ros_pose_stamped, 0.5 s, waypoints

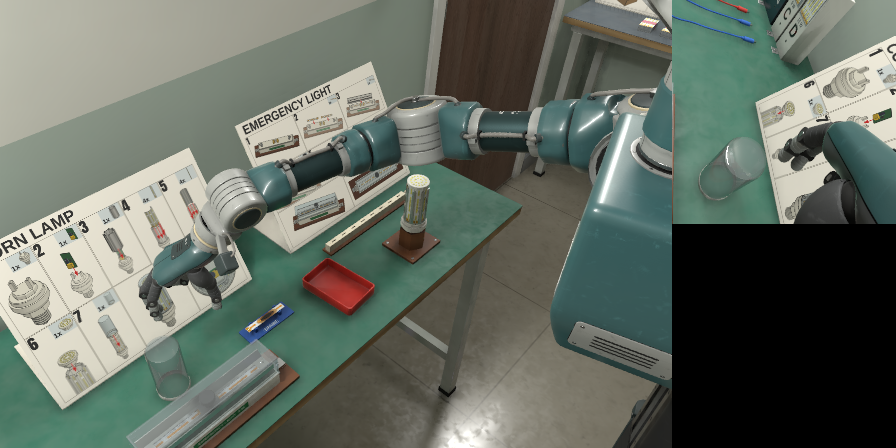R 628 149 168, -1 0 -100, 79 62 -1, 78, tips 15 0 124, 24 93 125, 7 93 125, -10 40 66, -21 39 60. Base. Camera 119 561 874, 37 -66 -66, -87 -49 0
pose: {position: {x: 0.6277, y: 0.1489, z: 0.1683}, orientation: {x: -0.438, y: -0.899, z: 0.003, w: 0.003}}
gripper: {position: 0.0781}
thumb: {thumb_x: 0.0149, thumb_y: 0.0001, thumb_z: 0.1244}
index: {index_x: 0.0239, index_y: 0.0929, index_z: 0.1255}
middle: {middle_x: 0.0066, middle_y: 0.0934, middle_z: 0.1253}
ring: {ring_x: -0.0100, ring_y: 0.0403, ring_z: 0.0662}
little: {little_x: -0.0211, little_y: 0.0388, little_z: 0.0599}
base: {forward: 0.0000, left: 0.0000, turn_left: 0.000}

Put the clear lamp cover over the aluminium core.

pose: {position: {x: 0.6542, y: 0.2062, z: 0.1444}, orientation: {x: -0.384, y: -0.924, z: -0.001, w: 0.003}}
thumb: {thumb_x: 0.0149, thumb_y: 0.0002, thumb_z: 0.1244}
index: {index_x: 0.0238, index_y: 0.0931, index_z: 0.1254}
middle: {middle_x: 0.0065, middle_y: 0.0936, middle_z: 0.1253}
ring: {ring_x: -0.0096, ring_y: 0.0401, ring_z: 0.0653}
little: {little_x: -0.0208, little_y: 0.0388, little_z: 0.0600}
base: {forward: 0.0001, left: 0.0001, turn_left: 0.000}
